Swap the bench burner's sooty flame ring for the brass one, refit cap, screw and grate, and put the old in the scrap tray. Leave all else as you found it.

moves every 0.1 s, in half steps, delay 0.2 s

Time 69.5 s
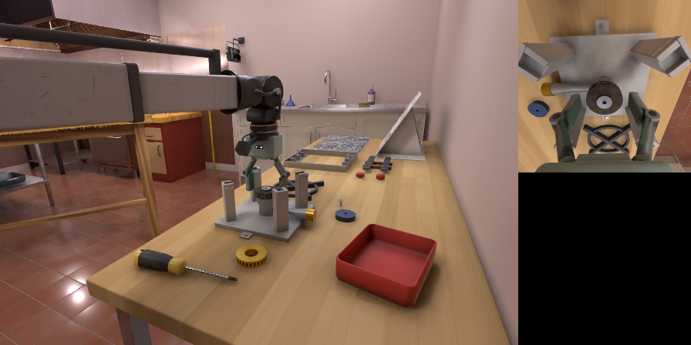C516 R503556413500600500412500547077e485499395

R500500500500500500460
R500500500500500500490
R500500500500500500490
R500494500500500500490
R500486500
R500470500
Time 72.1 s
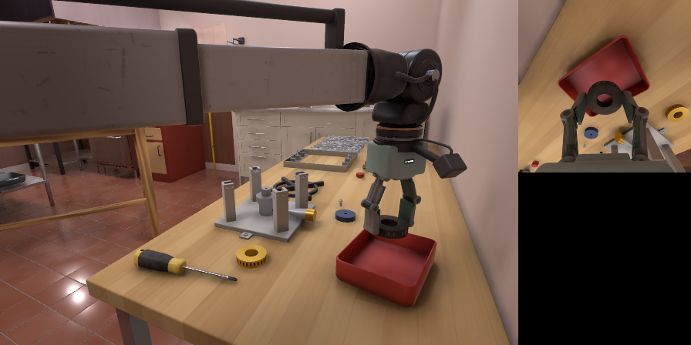C516 R552554356500600500405500469057e529495345

hold
hold
hold
R499516502
R497534501
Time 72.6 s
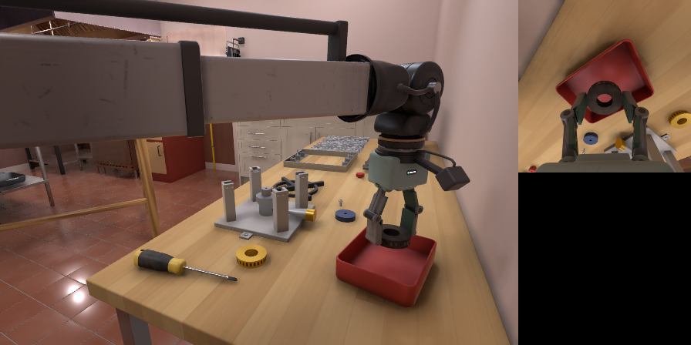C516 R552557355500600500405500469057e530499345

R497556501
R498566499
R500560500
R500546500
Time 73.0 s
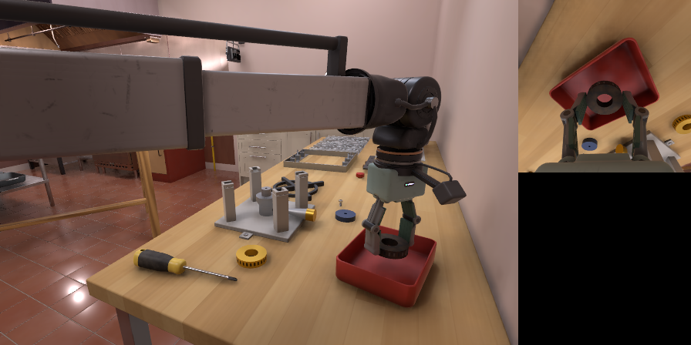C516 R552563356500600500405500469057e530503345

R500526500
hold
hold
hold
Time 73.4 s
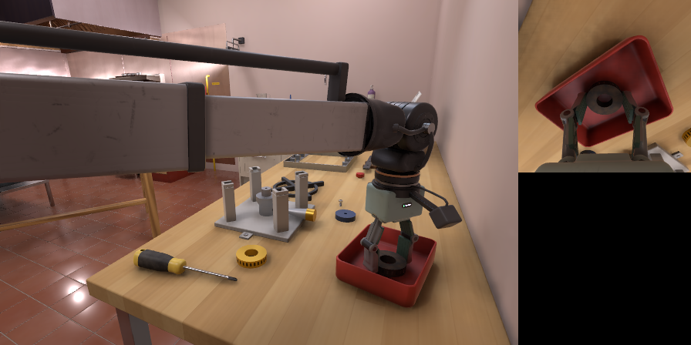C516 R552570356500600500405500469057e530510345

hold
R500500500500500500518
hold
hold
hold
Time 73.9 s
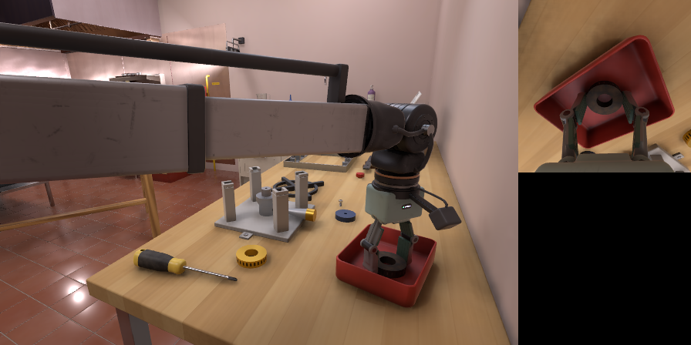C516 R552570356500600500405500469063e530511345

R500492500
R500476500
R496452500
R487426501500504500500
